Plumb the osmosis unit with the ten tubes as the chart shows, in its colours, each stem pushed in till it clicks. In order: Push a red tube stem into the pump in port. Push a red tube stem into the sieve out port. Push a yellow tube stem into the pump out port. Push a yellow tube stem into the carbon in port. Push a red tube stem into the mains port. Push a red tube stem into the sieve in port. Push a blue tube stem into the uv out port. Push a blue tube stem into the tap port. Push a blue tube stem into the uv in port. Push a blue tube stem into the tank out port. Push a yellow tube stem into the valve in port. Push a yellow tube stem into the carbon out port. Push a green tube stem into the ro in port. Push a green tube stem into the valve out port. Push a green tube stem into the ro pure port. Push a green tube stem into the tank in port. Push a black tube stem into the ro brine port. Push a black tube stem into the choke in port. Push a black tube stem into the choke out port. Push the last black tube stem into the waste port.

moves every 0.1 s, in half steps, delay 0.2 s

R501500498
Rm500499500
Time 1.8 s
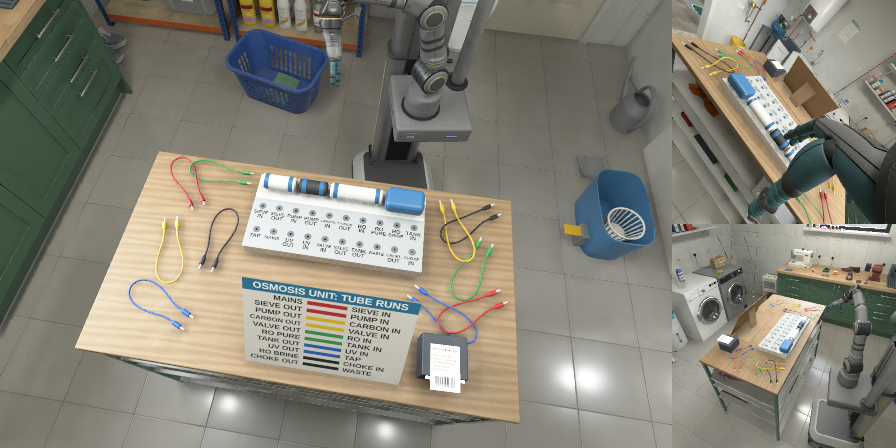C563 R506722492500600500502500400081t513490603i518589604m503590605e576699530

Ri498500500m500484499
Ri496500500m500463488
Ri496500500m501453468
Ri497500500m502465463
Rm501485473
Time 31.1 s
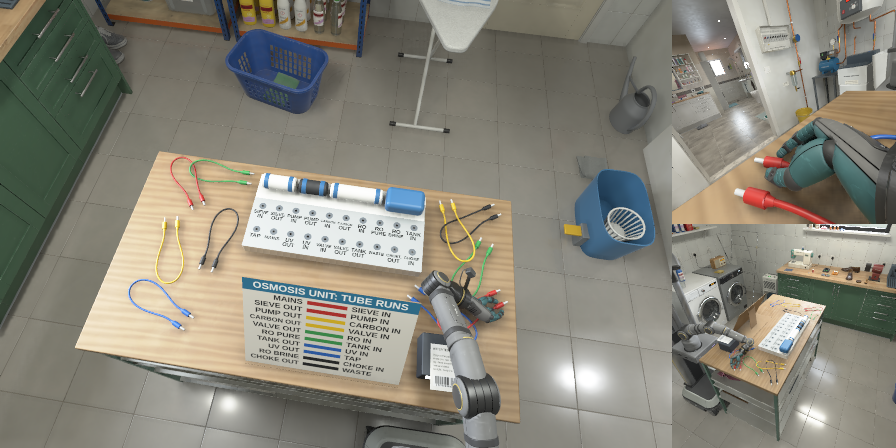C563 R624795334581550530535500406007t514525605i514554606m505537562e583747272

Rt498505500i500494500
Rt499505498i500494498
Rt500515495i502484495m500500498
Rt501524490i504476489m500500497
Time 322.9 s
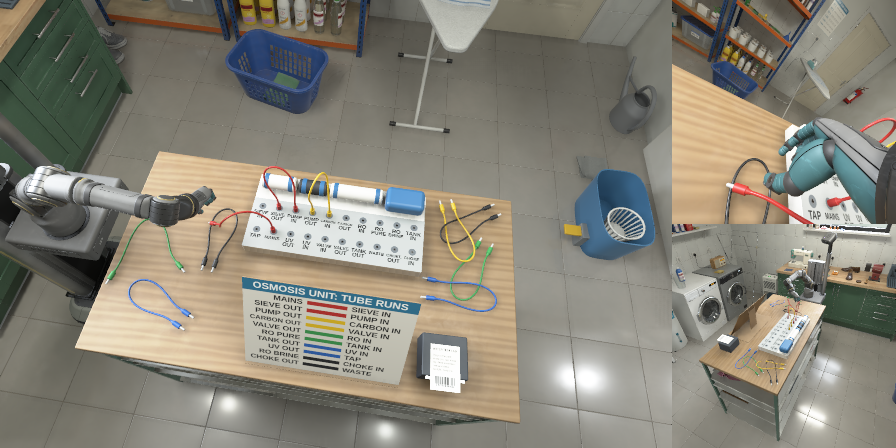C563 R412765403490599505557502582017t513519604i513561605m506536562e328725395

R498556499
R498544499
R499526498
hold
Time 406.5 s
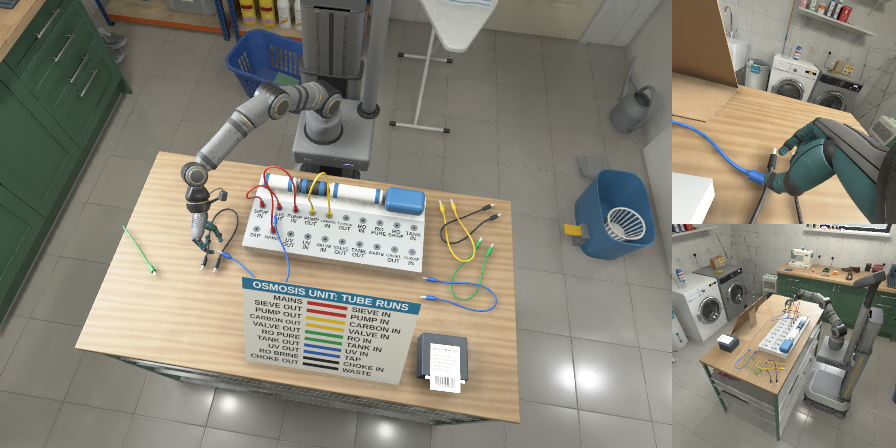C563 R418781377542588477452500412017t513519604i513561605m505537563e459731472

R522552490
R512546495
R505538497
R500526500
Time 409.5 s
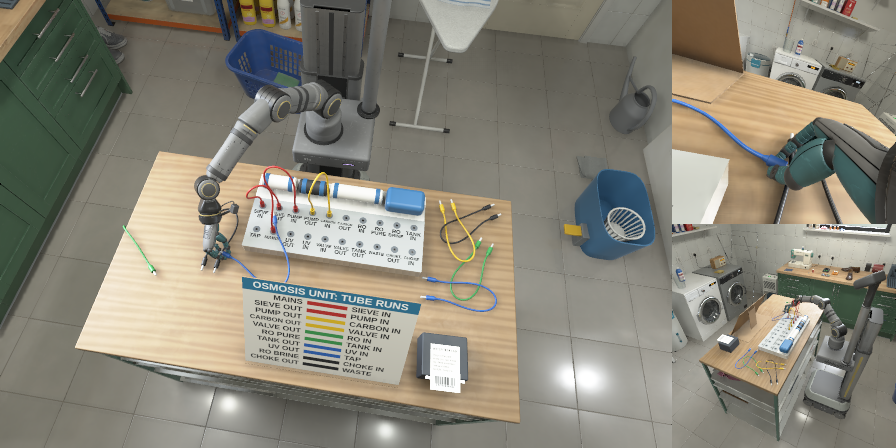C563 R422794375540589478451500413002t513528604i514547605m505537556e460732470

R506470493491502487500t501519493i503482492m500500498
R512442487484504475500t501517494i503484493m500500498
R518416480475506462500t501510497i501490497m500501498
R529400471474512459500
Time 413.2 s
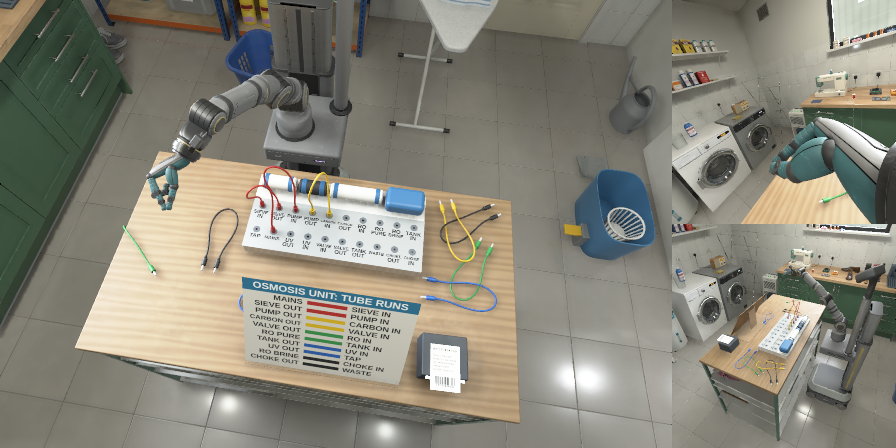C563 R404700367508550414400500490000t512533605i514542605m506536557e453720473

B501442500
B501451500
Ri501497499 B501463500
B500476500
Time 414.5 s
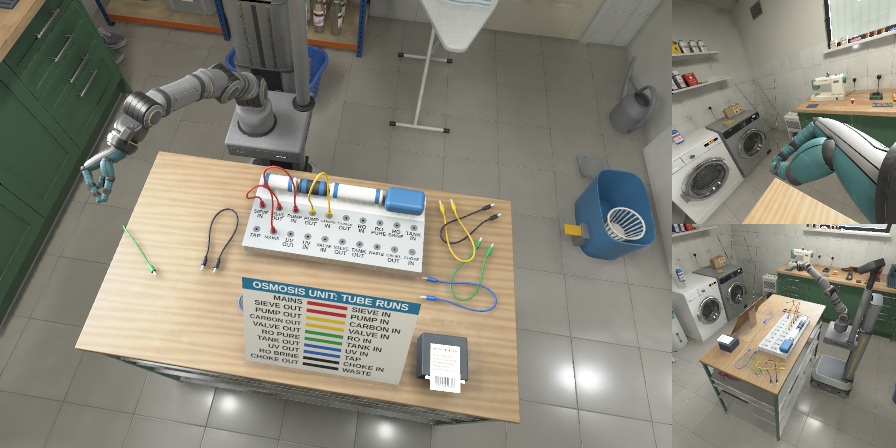C563 R374700371508550414400500490000t512533604i515543605m506536557e424720477

R547554482520468504500t500486501i498517501m500500505
R563572474526458505500t500485500i498519500
R573584471529452506500i499512499
R579590470527448506500t500495500
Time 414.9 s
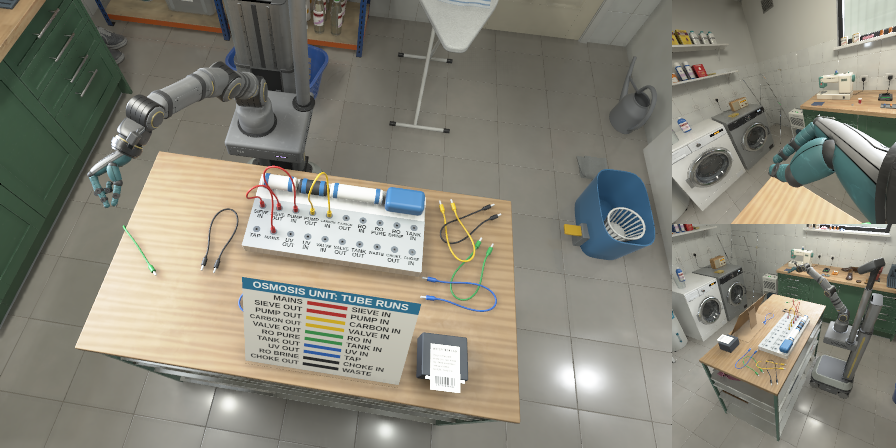C563 R380707369518557420402499478007t512525605i513552607m506536561e425718478

R579592470524446505500i500501499
R580592469519446505500
R580590469517446505500t501501500i500499500
R580592469515448504500
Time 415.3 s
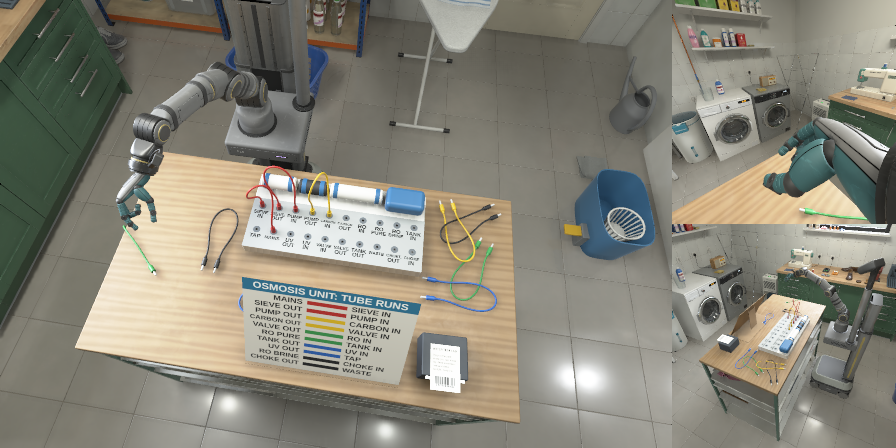C563 R395723364538570439414501449018t512517605i513561606m506536562e425719477

R579592470512448501500t500501500
R582592469508450500500
R582592469502450499500
R582592469501450498500
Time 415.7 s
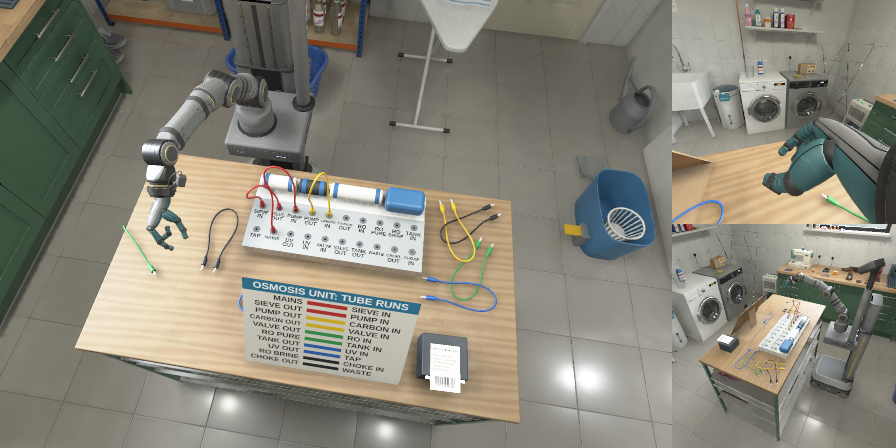C563 R410740360552575460435505425017t513518605i513560606m506536562e423724472

R581594471497452497500
R579594470495454496500
R579598472491458495500
R572598475491460495500
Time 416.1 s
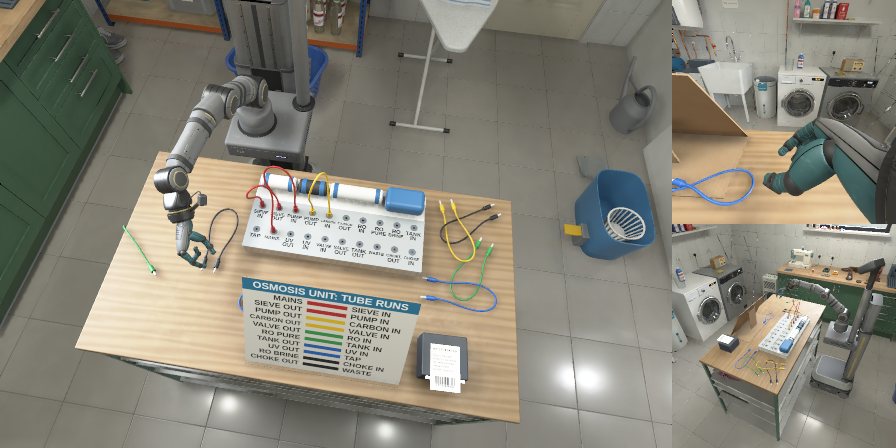C563 R425756355562575477460505409017t513519605i513560606m506536562e421732466

R555594482491470495500
R536586489493480496500
R522570496
R513552498
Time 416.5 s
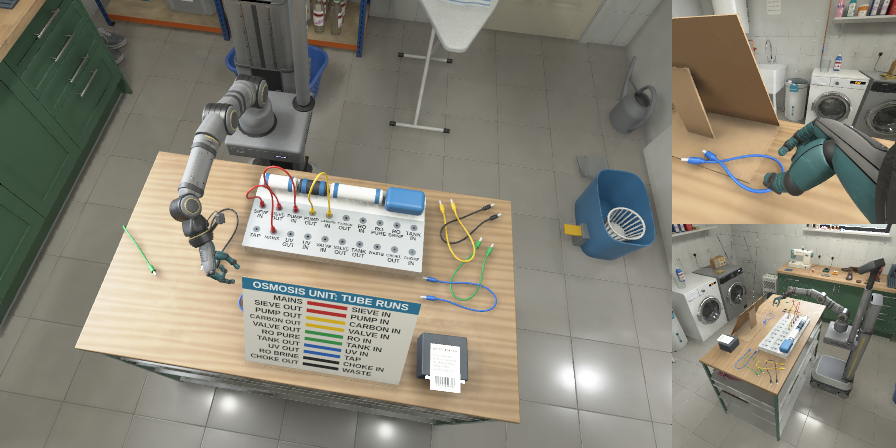C563 R438773351568572488482501402017t512519605i513560606m506536562e420742460

R509530498500500500500
R502514501
hold
hold
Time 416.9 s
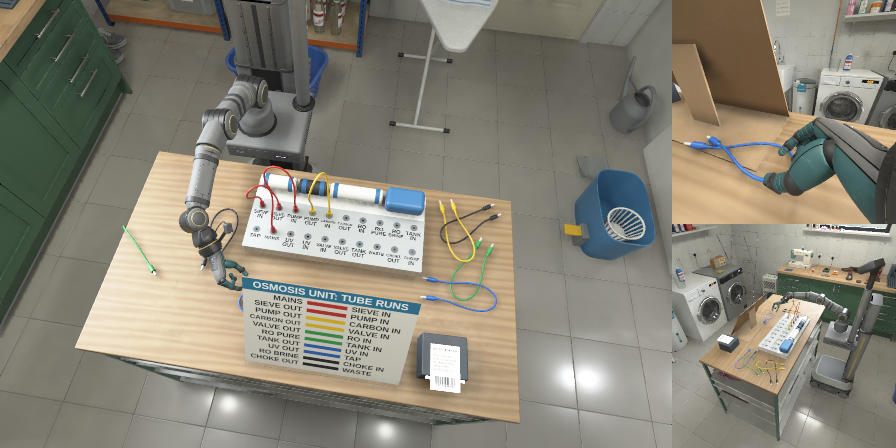C563 R440782351569572489484500401017t512519605i513560606m506536562e420744460

hold
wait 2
R498496501
hold
hold
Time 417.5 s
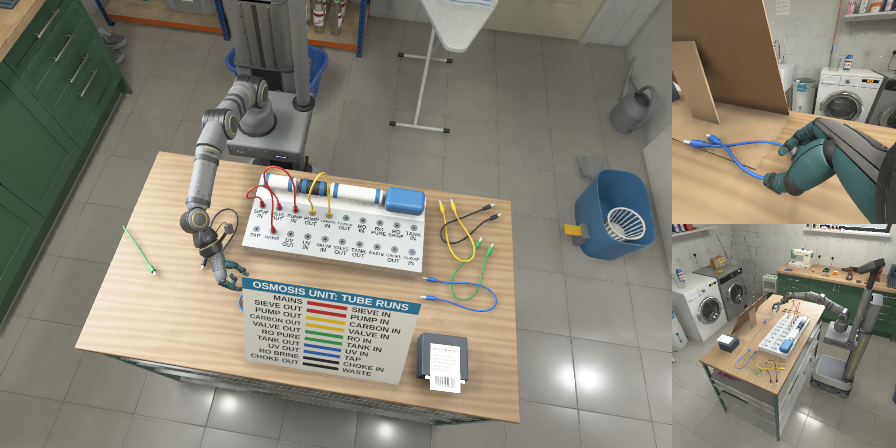C563 R440782351569572489484500401017t512519605i513560606m506536562e420743460

hold
R513518498
R525536493
R534548491
R531544492
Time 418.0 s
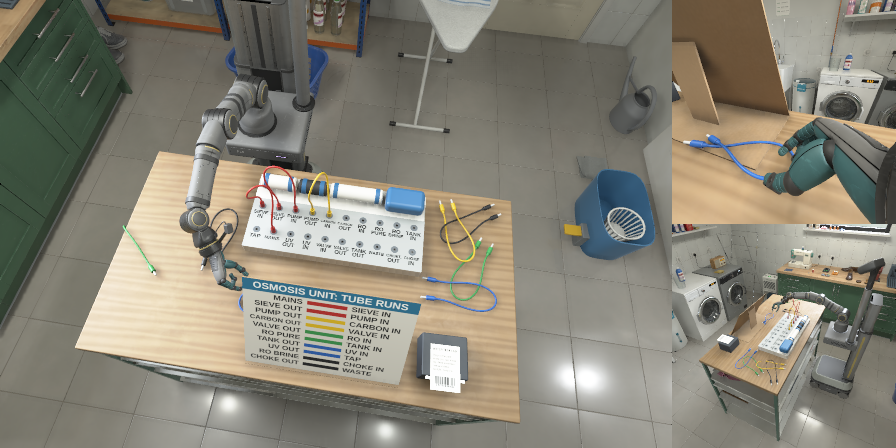C563 R441784351569572489484500401017t512519605i513560606m506536562e420744459

R526536495
R523530498
R517522499
R511514499
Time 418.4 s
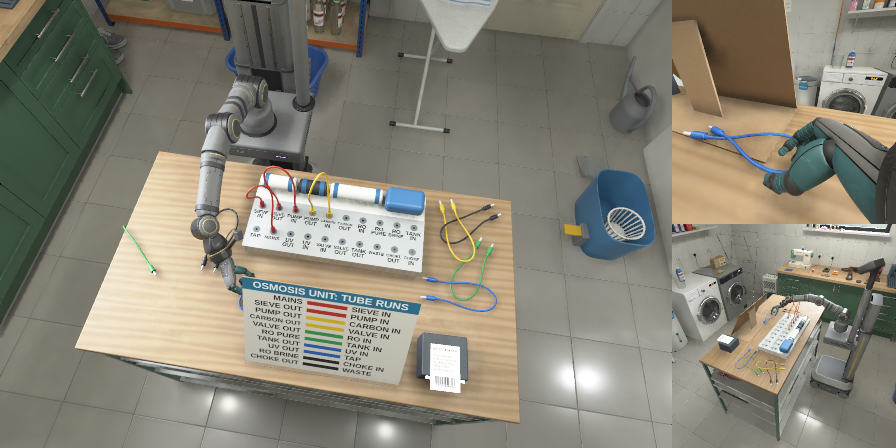C563 R446791349569572489484500401017t512519605i513560606m506536562e422747458

R504506499
hold
R500502500
hold
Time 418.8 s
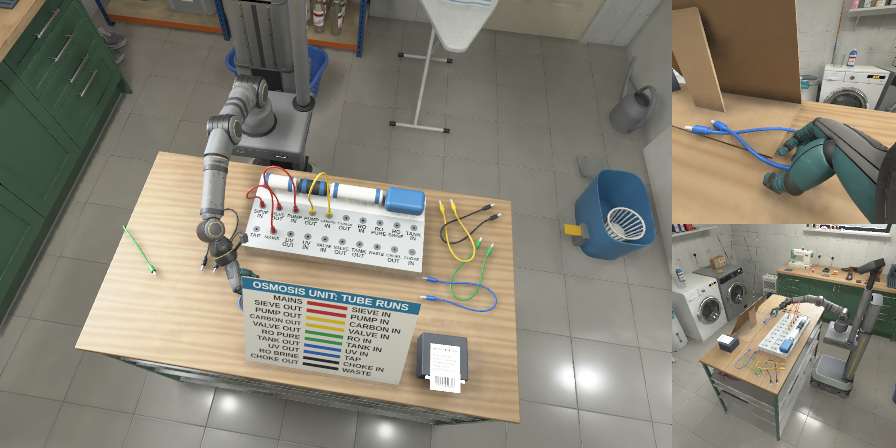C563 R448794349569572489484500401017t513519605i513560606m506536562e422748458

hold
Rt500503500i500496500
Rt500505500i500493500
hold
Rt499505500i500492500
Rt499504500i500492499
Rt500505500i501492499
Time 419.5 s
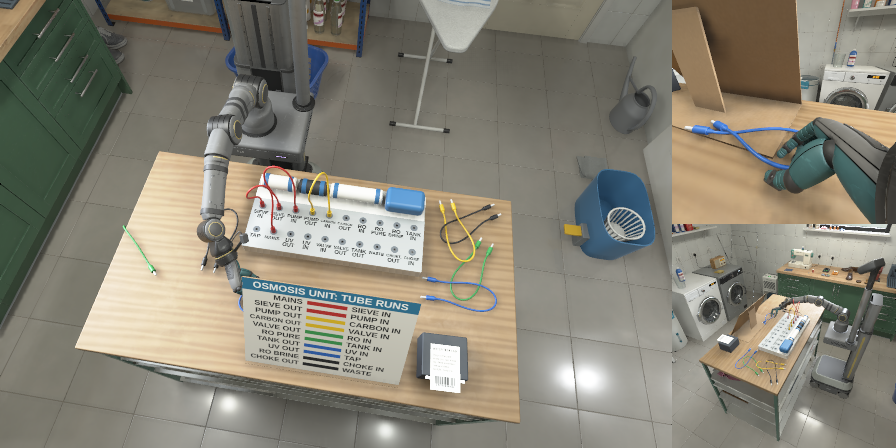C563 R448794349569572489484500401010t513523605i513555606m506536562e422748457

Rt500505500i501492500
Rt499506500
Rt499506499i501495499
Rt499506500i501495499
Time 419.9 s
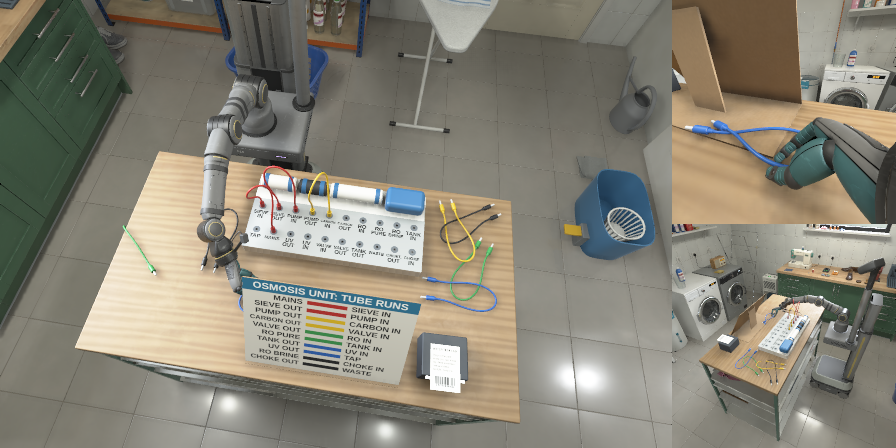C563 R448794349569572489484500401001t514527605i514546606m506536562e422748457

Rt499507499i501495498
Rt498507499
Rt498507499i500497499
Rt499510497i501491497m500500499
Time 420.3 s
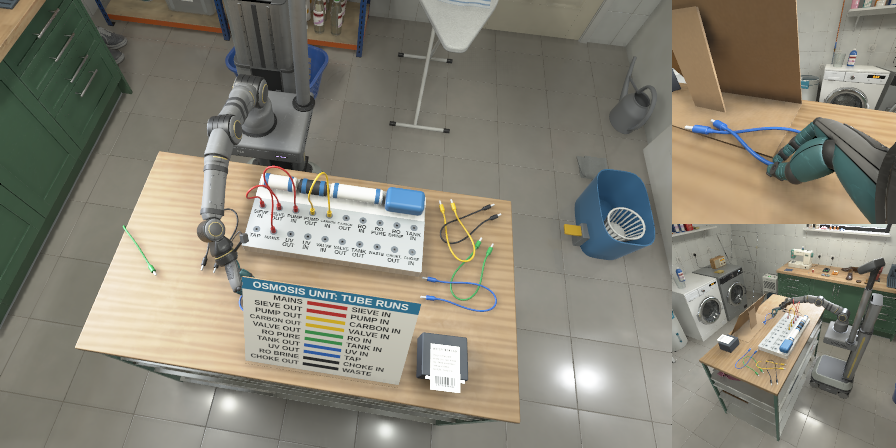C563 R448794349569572489484500401000t514530606i514545606m506536562e422748458

Rt500516494i502484494m500500497
Rt501521491i504479491
Rm500500497
Rt498517494i499486494m500500497
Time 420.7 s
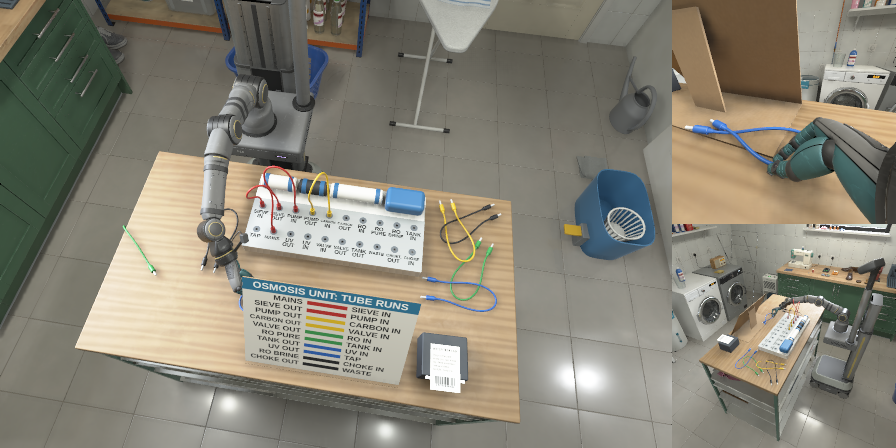C563 R448794349569572489484500401000t516531606i517544606m506536560e422748457

Rt500519493i502484493
Rt501521492i503482492m500500497
Rt500522491i502481491
Ri503480491m500500497
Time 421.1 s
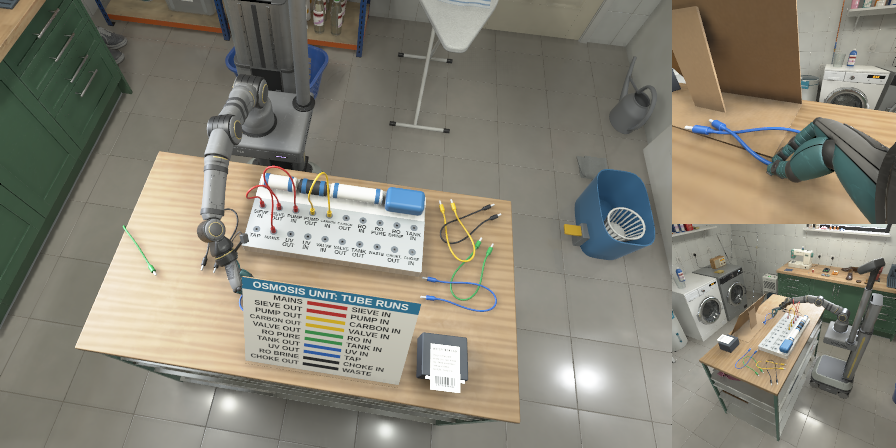C563 R448794349569572489484500401000t515531606i515543606m506536557e422748457

R498500501
R495492503m500501498
R492484506t501523491
R486472513m500501499
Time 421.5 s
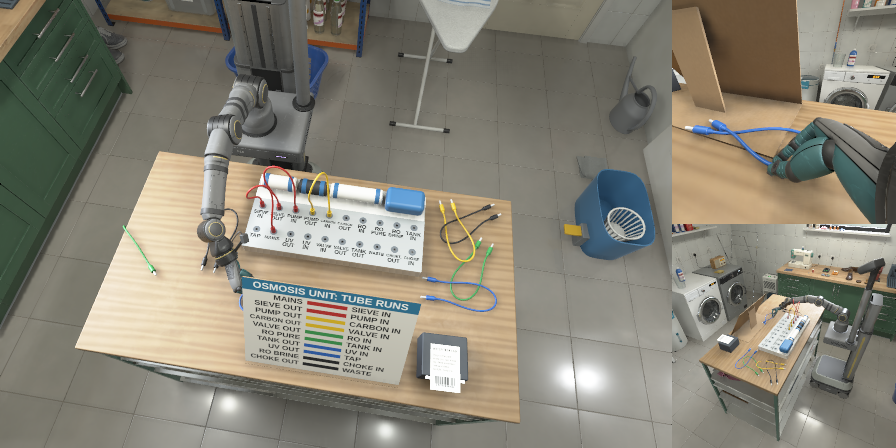C563 R449794349569572489484500401000t514531606i514543605m506536554e422747458

R477466523t500518493i502486494
R459464536500506500500t500513496i502490497
R439466547500510500500t500513496
R417470559500516500500
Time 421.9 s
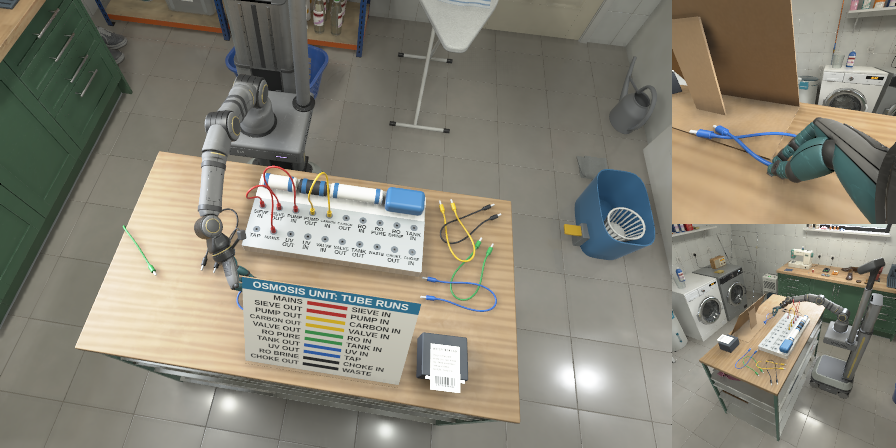C563 R446790351569572488483500401000t514531606i516541605m506538553e420741461

R397476564500516500500t500515495i500489495
R381486560500516500500t500516494i501487494
R375496552502512501500t501518494i502485494
R373506543502510501500t502519493i503483493
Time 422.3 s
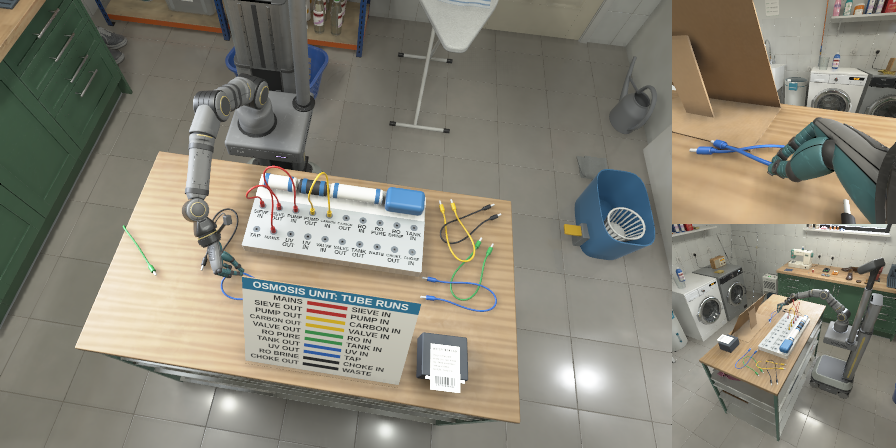C563 R431785361567572482474500403000t513532605i514543605m506538553e412729471

R375514537502508501500t501514495i502489495
R391522532500506500500t500512496i501490496e466512511
R412526523t500513496e470518502
R439526516
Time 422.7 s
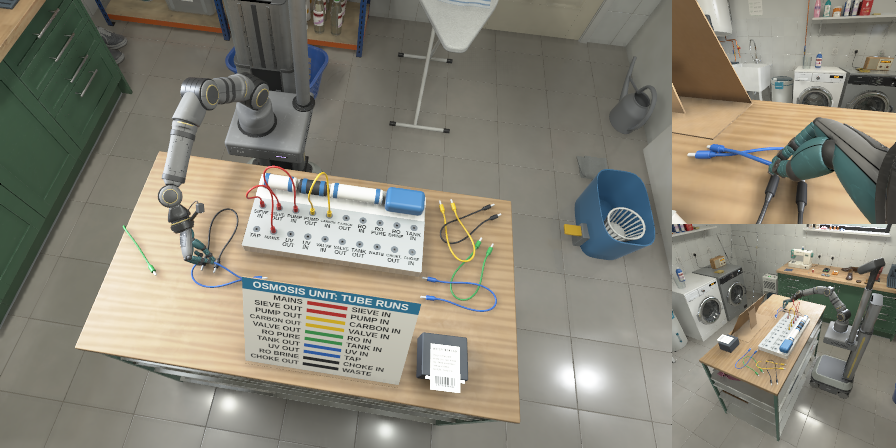C563 R409786369566572478468500405000t513532606i515543605m506538553e404729476

R456520510
R475514507
hold
R498502499
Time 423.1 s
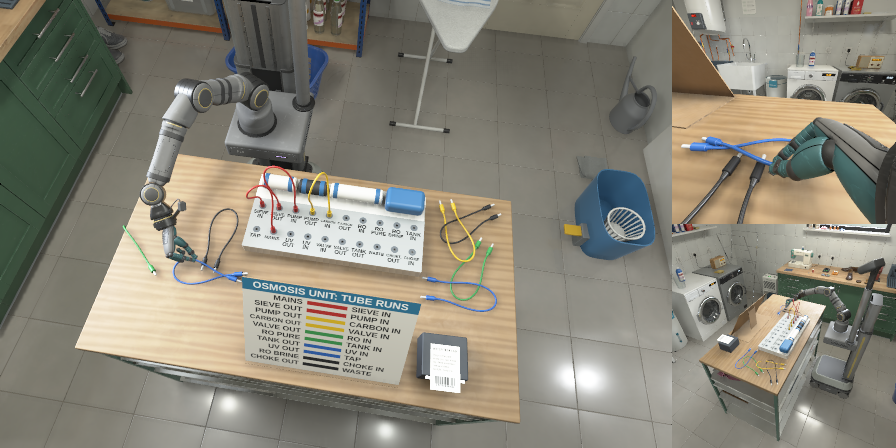C563 R398790371566572477467500406000t513533606i514543606m506538553e401731476

hold
hold
hold
hold
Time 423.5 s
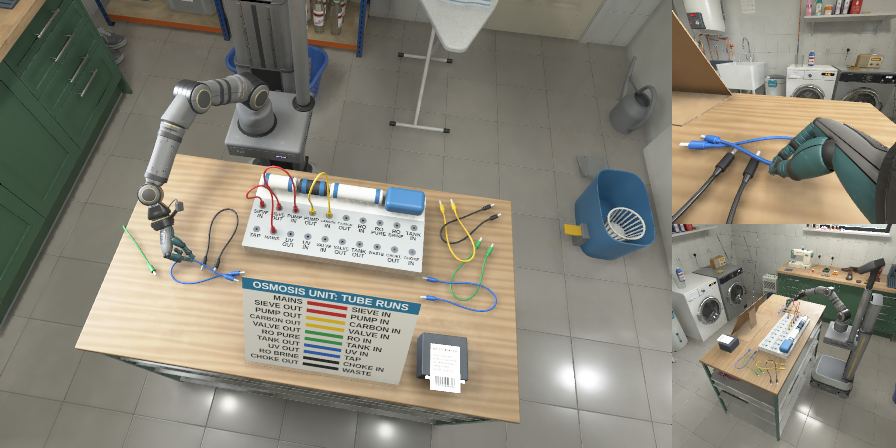C563 R397791371566572477467500406000t513533606i514543606m506538553e401732476

hold
R500500500
hold
hold
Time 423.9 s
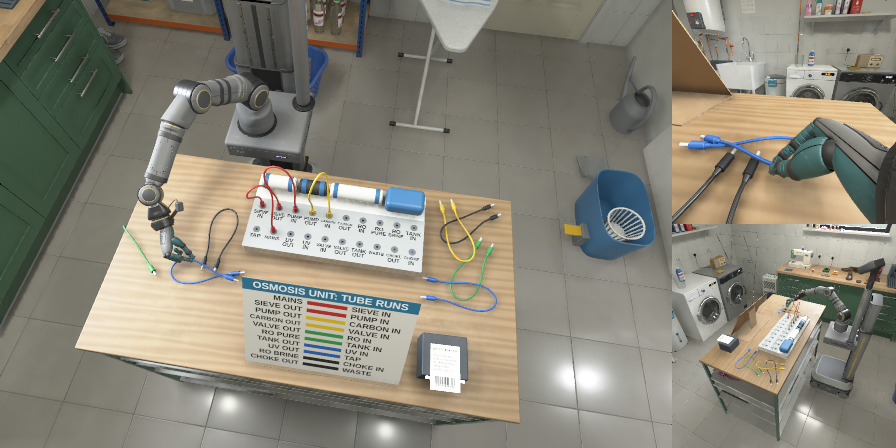C563 R397791371566572477467500406000t513533606i514543606m506538553e401732476

R501494498499506498500
R499488496499510496500
R498478493496518493500
R498474491496524491500
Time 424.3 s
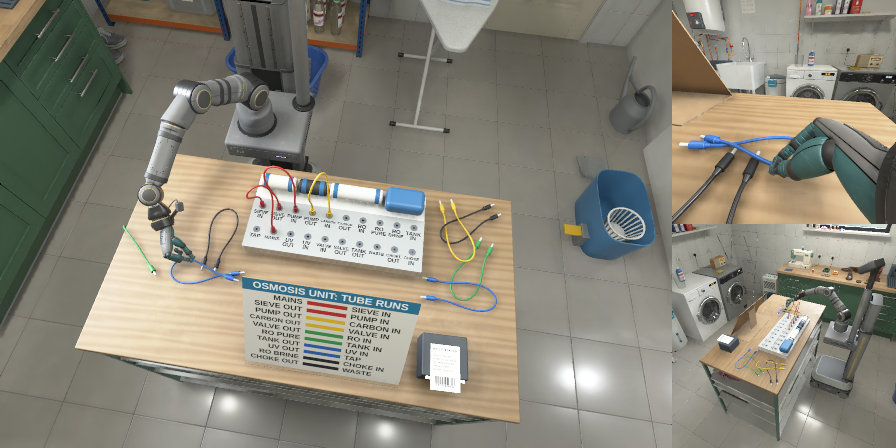C563 R397790371566571476466500406000t513533606i514543606m506538553e401731476

R499478487496536491500
R500490485497544495500
R499506487500540500500
R500520492503530505500
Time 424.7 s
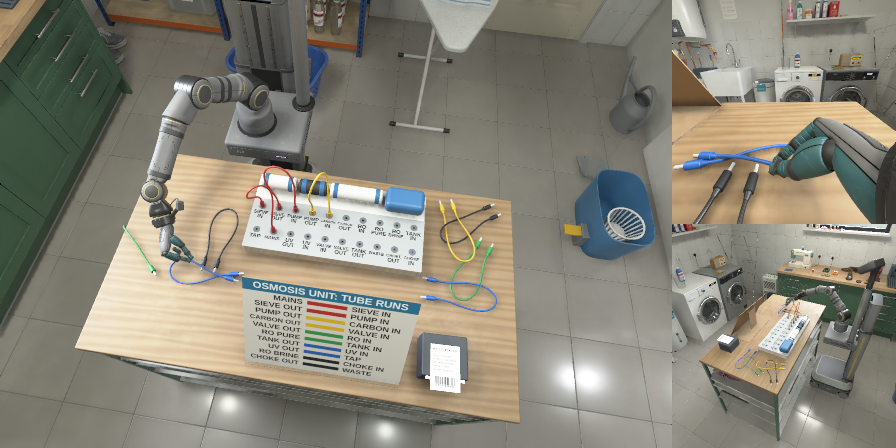C563 R397786369564567464451500413000t512533606i514543606m506538553e403727478

R499528496506516508500
R501528496507506510500
hold
R500508500
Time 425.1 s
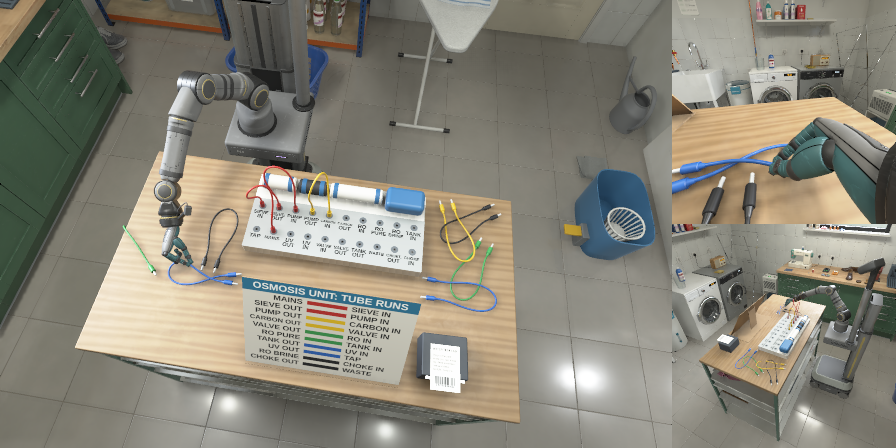C563 R396790367555570455437500423000t512533606i514543605m506538553e406726478

hold
hold
R500500500
hold
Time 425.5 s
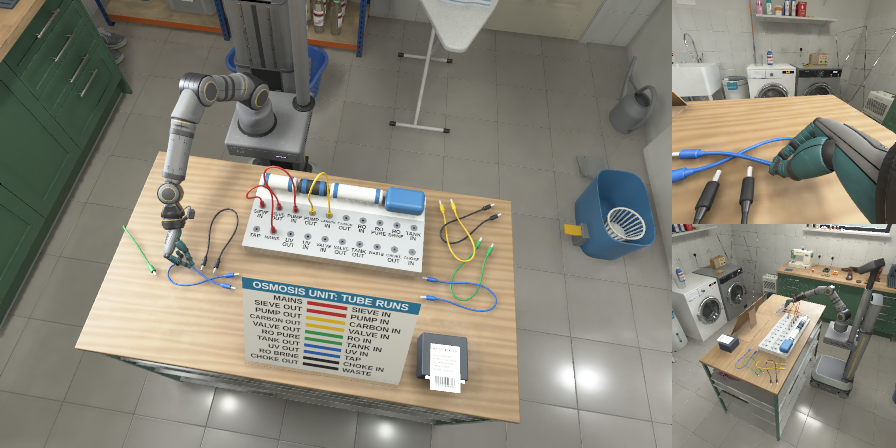C563 R396792367554572456437500423000t512533606i514543605m506538553e406726477

Rt501510497i502491497m500500501
Rt500500499i500501500m500499504
Rt500490499i499513500m500498507
Rt500487499i498520501m500500505
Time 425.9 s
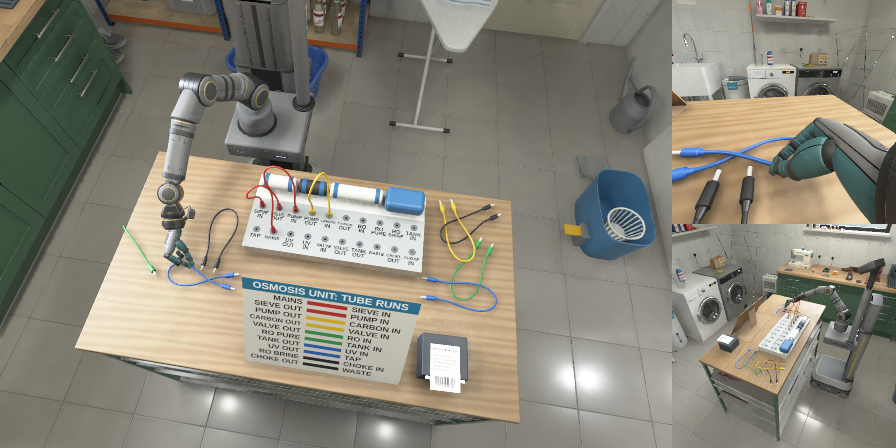C563 R396792367554572456437500423000t513532606i515543605m506538553e406726477

Rt500487499i498516499m500500505
Rt500493499i499508499m500500502
Rt500497500m500500502
Rm500500502
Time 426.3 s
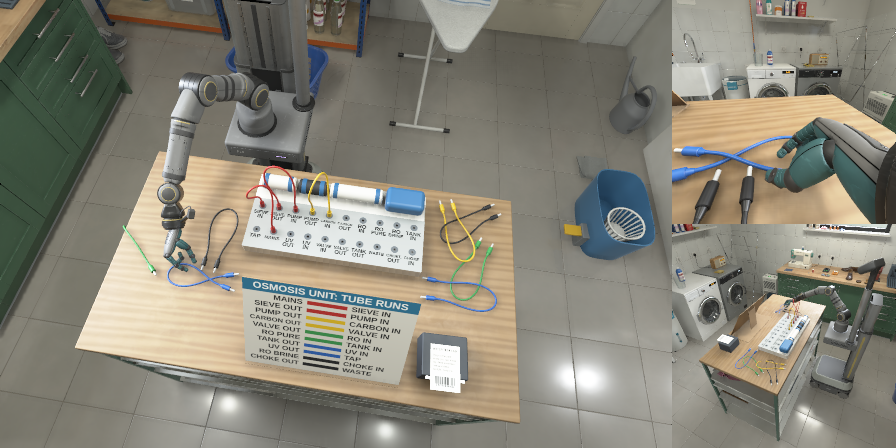C563 R396792367554572456437500423015t513520605i513559606m506536560e406726477

R498494501
R493484504
R487470509
R484456514
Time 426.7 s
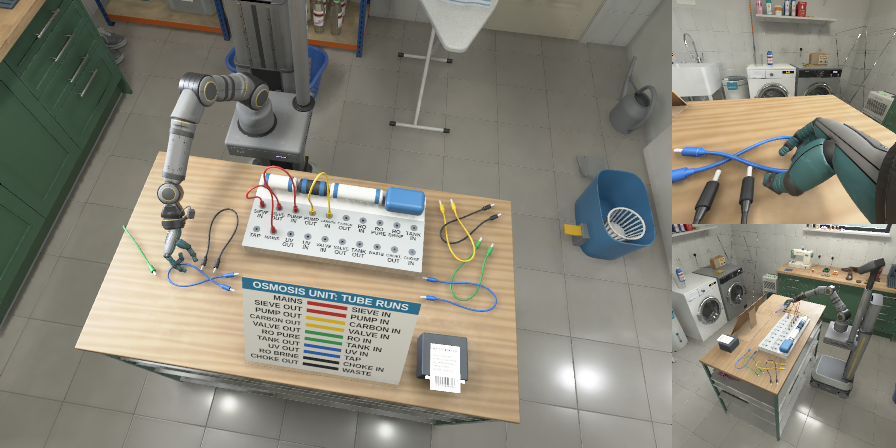C563 R396791367554572456437500423018t513518605i513560605m506536562e406726478

R491446508501496496500
R512440495500486492500
R539444474498474487500
R559456452495462482500
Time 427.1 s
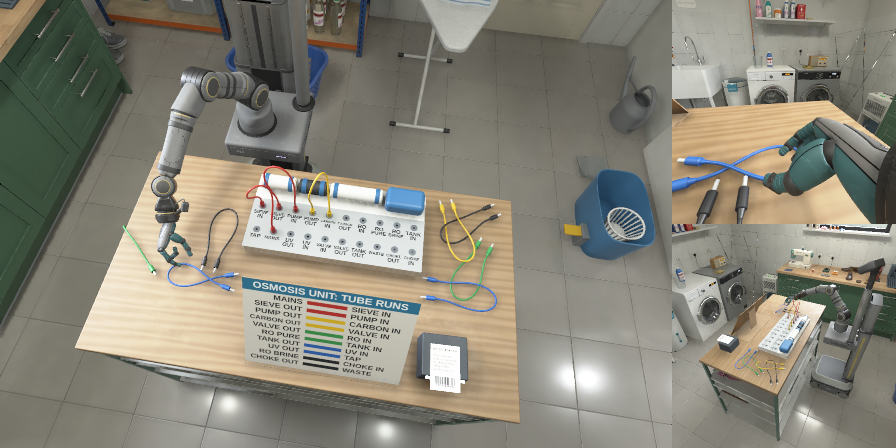C563 R395782369556571457439501421018t513518605i513560605m506536562e409723479

R569470441491454479500
R568484436489450480500
R555506447488458484500
R536534460488472490500
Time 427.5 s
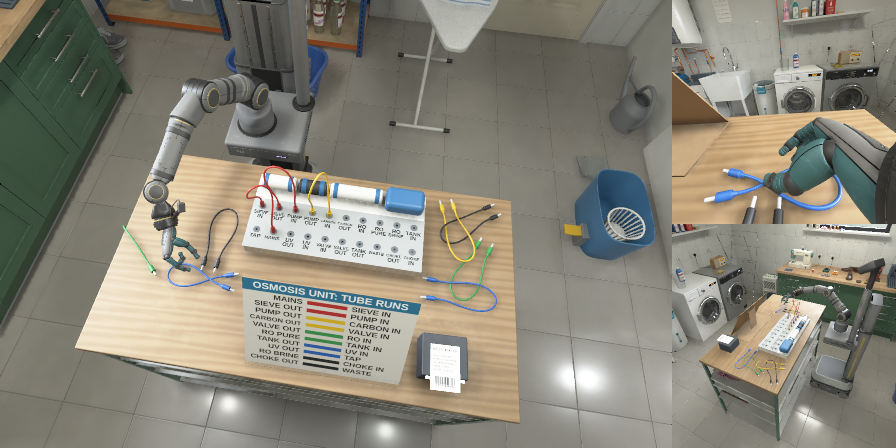C563 R407776360573563472461503408018t513518605i513560605m506536562e407733471

R522550475493486494500
R513548485
R509534492
R505518497
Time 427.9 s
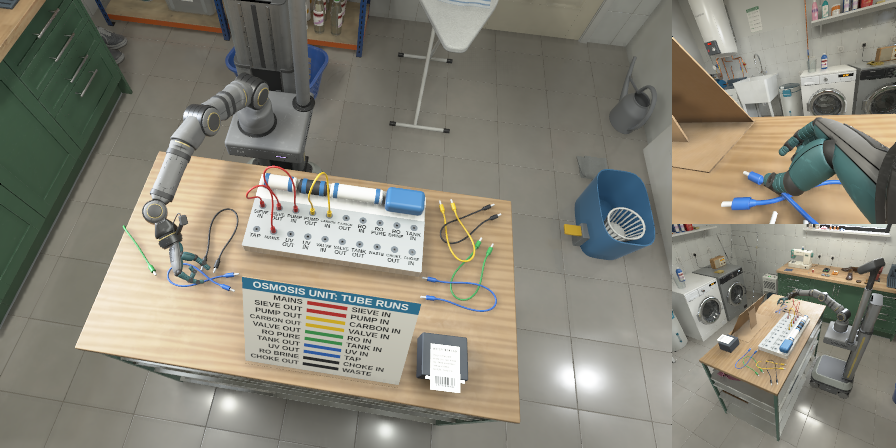C563 R412782355579558479474501403018t513518605i513560605m506536562e406746464

hold
hold
hold
hold
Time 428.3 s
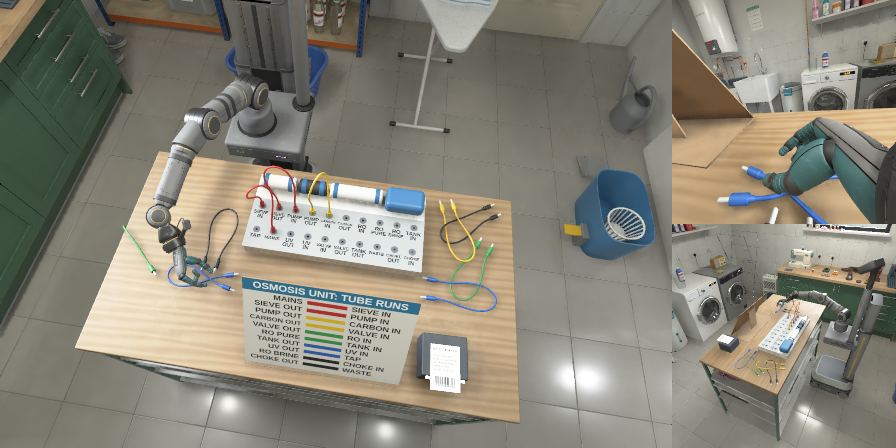C563 R413785354579558479474501404018t513518605i513560605m506536562e406747463

R527508493500514506500
R552520486501526511500
R563530485502526509500
R548536486
R526536491
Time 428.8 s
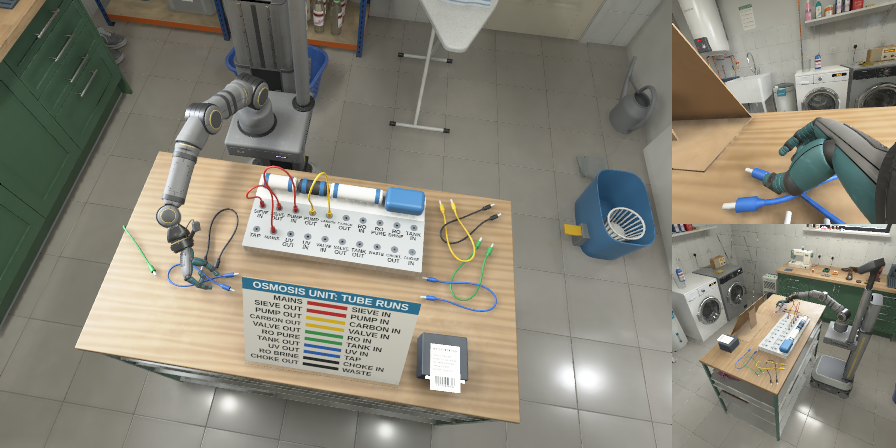C563 R420788352574561471463500407018t513518605i513560605m506536562e409740465

R516530494
R505522497
R502514499
R498510499
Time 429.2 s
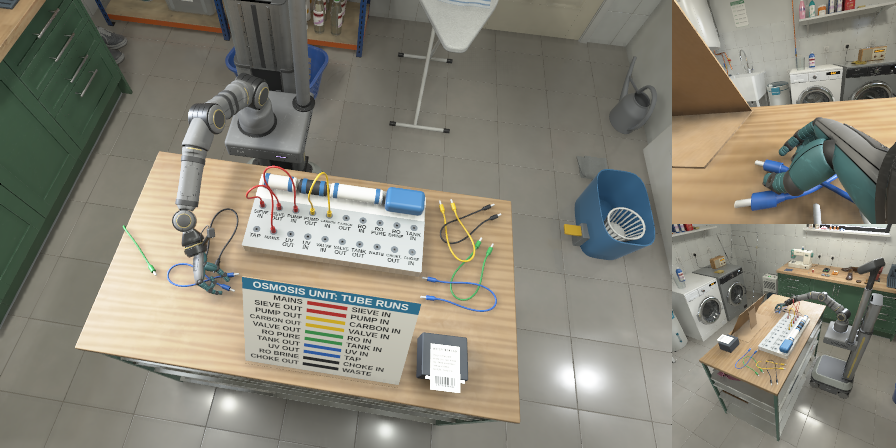C563 R424793351573561469461500408018t513518605i513560605m506536562e410742464

hold
hold
Rt496499500
hold
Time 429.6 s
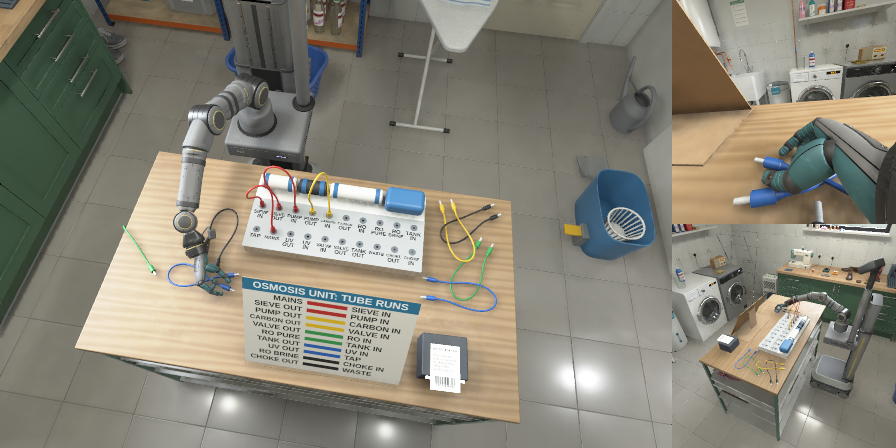C563 R423794351573561469461500408016t515519605i513560605m506536562e410743463

hold
Rt495498499
Rt494498499
Rt494497499
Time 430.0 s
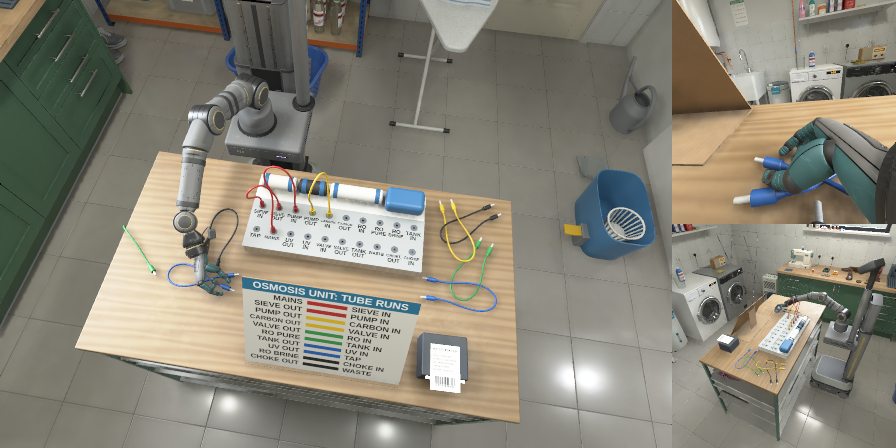C563 R423794351573561469461500408016t515520604i513560605m506536562e410743463

Rt494497500
Rt494497500
Rt494497500
hold
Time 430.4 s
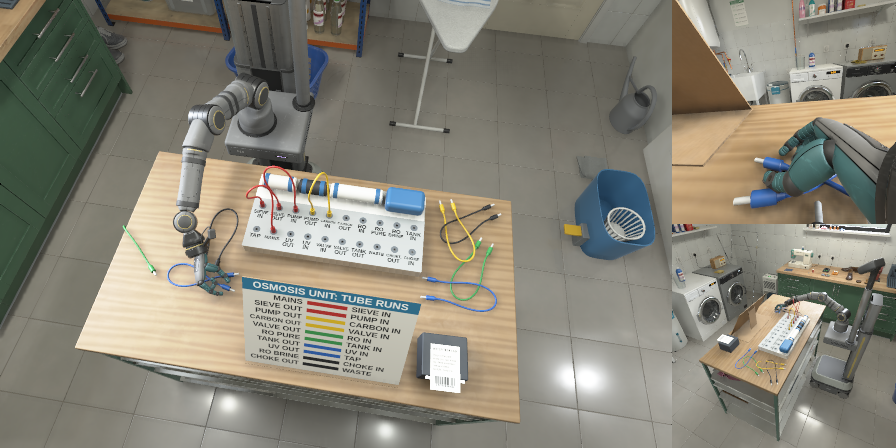C563 R423794351573561469461500408017t514519604i513560605m506536562e410743463

Rt493497500
Rt497503500i500495500
Rt498504500
Rt499504500i500495500
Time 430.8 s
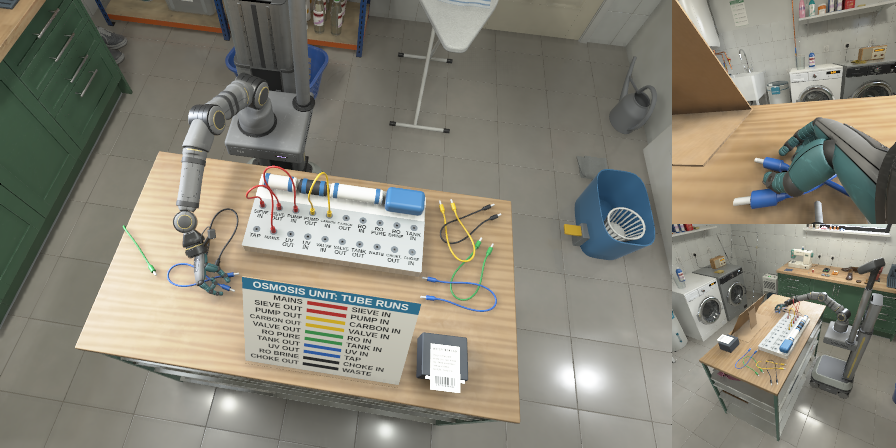C563 R423794351573561469461500408016t514519604i513559605m506536562e410743463

Rt498503500i500495500
Rt498503500i500495500
Ri500494500
Rt500503501i501494500
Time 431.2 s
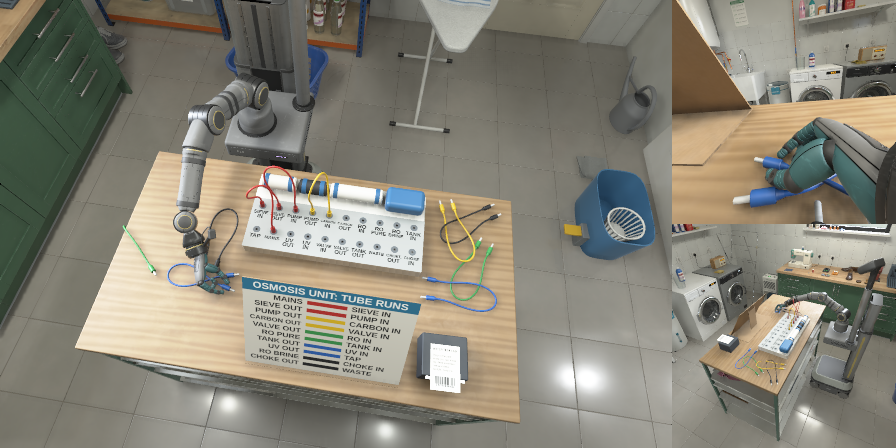C563 R423794351573561469461500408008t513524604i513554606m506536562e410743463

Rt500503501i501494500
Rt500504500i501493500
Rt499505498i501494498
Rt500513495i502486494m500500498
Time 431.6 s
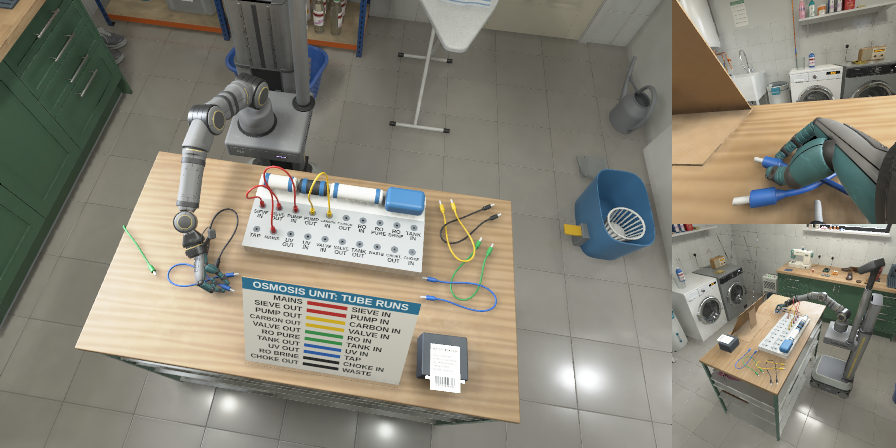C563 R423794351573561469461500408004t514526605i513550607m506536562e410743463

Rt501522491i504479489m500500497
Rt501523490i504479489
Rt501524491i504478490m500500497
Rt501523491m500500497
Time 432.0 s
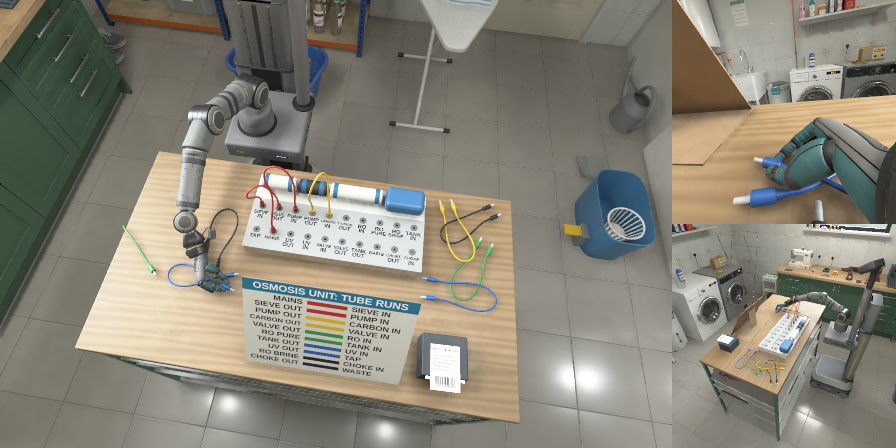C563 R423794351573561469461500408002t514527604i513547605m506536560e410743463

hold
Ri504478489m500500497
hold
R500498500
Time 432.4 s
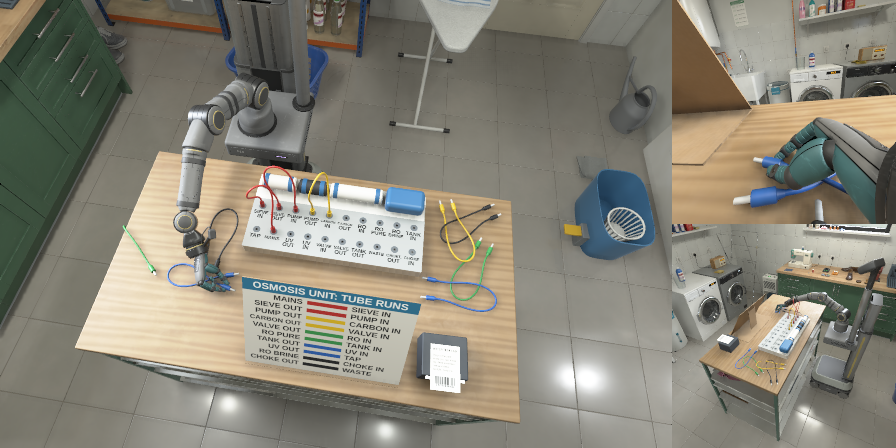C563 R423794351573561469461500408002t514528604i514548606m506537557e410743463

R500486500m500500498e502484501
R500470500e502468501
R498448499t501516494i503484493m500501498e502450501
R498436501t501510497i502490496e502442501
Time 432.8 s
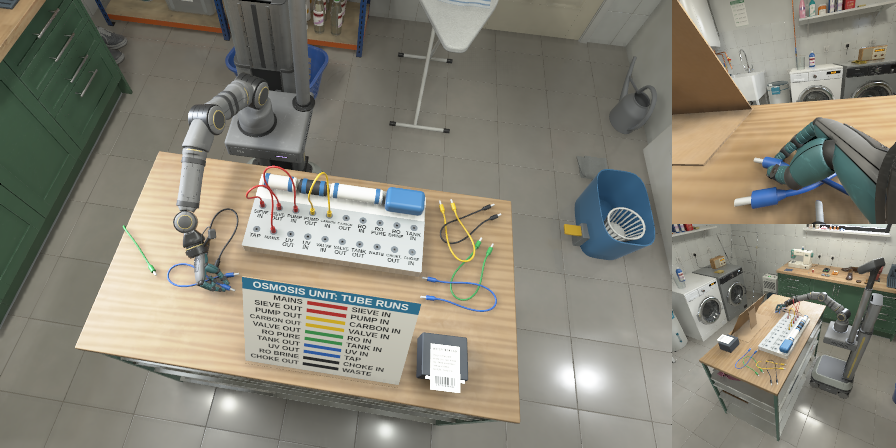C563 R424792351573561469461500408002t513528604i513548605m506537554e410741463

R499436502m500501499e502442501
R499444502t501511497e502446501
R500450500e500450500
R500446500e500448500
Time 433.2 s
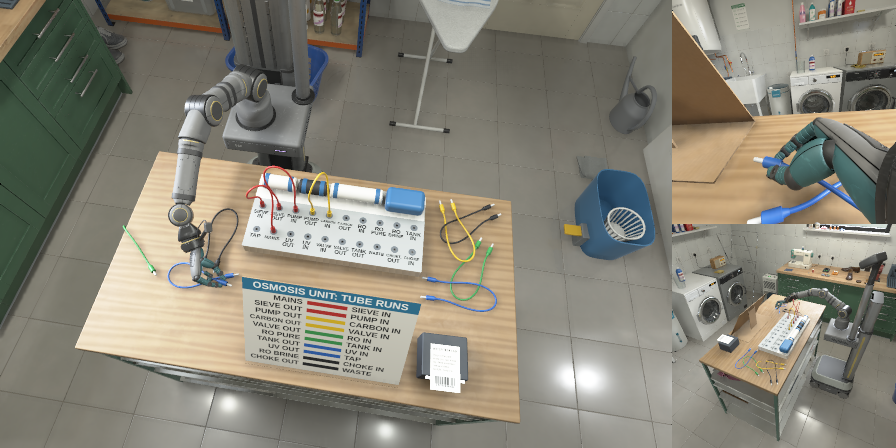C563 R423782351573561469461500408004t513527604i514548605m506538553e410731464

R500448500e500450500
R500450500e500452500
R500462500e499456498
R500476500e496468499
